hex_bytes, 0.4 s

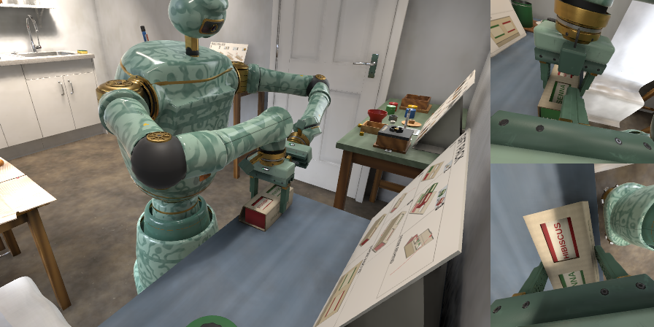R 67 424 643, 0 100 0, -83 0 56, 75. L 88 377 698, -52 38 -77, -83 -1 56, 0. Base. Camera 456, 1 44 90, 100 -2 0

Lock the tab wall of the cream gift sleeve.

8017FF7DE8008008006227F3809808800800800FFF800800800
